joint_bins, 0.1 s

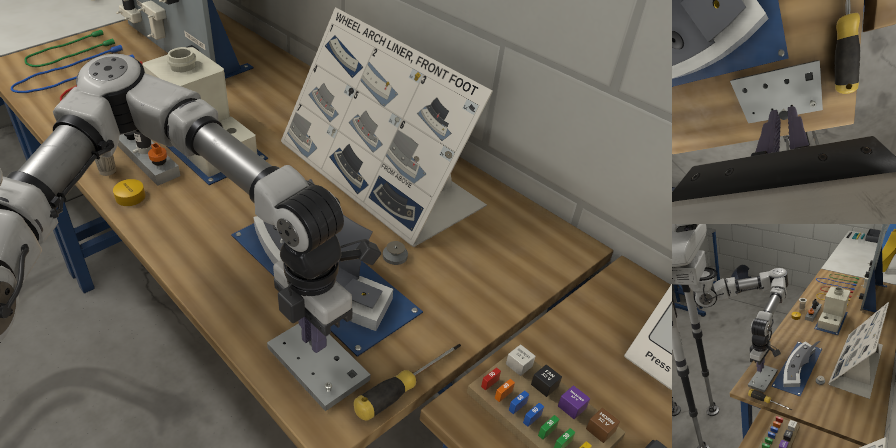R joints -16 100 92 124 83 84 95, 519 -288 75, 1 0 -100, -38 -92 -1, 12. Torso joints 647. Base. Camera 1 -598 814, 67 35 -66, 46 -89 0

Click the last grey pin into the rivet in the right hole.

124 129 127 119 125 131 140 1 128 128 128 128
